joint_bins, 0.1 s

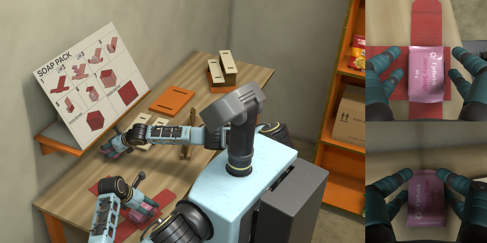R joints 59 13 -62 44 29 -35 124, 759 -143 830, 76 9 -64, 12 -99 0, 31, tips 19 -25 130, 19 21 129, -19 33 131, -19 -33 131. L joints 36 32 -51 108 70 -75 52, 417 2 851, -2 -58 -81, -100 4 0, 68, tips 19 42 131, 19 -42 131, -19 -43 131, -19 42 131. Torso joints 675. Base. Camera -372 733 2021, 51 -61 -60, -77 -64 -1

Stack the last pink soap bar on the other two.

122 144 128 160 136 120 121 69 128 128 128 128 128 128 128 128 128 128 128 128 130 131 131 133 132 124 131 155 128 128 128 128 128 128 128 128 128 128 128 128 128 128 128 128
